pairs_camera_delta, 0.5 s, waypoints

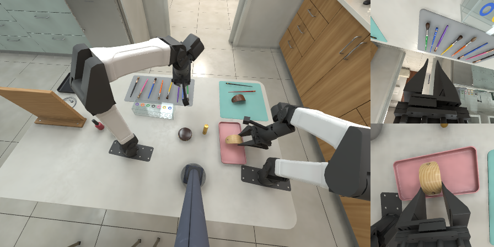R 244 75 631, -49 43 76, 2 -87 50, 40. L -13 -181 665, 2 -9 100, -100 0 2, 19. Camera 628, 0 -49 -87

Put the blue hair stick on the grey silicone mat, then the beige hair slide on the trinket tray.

R: position x=-6 y=+6 z=+19 rotation rx=-0.5 ry=-0.9 rz=+0.2 grip=-5 | L: position x=+0 y=+0 z=+0
